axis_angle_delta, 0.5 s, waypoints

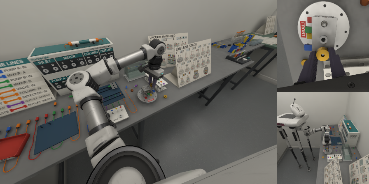R 664 -226 116, -1 0 -100, 91 42 0, 23. Base. Camera 248 -21 506, 67 -18 -71, -26 -96 0

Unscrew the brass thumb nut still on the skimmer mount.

position: 0.0 -0.1 0.0; rotation: 0.00 0.00 1.00 53.2; gripper: 0.0
base: 0.0 0.0 0.0
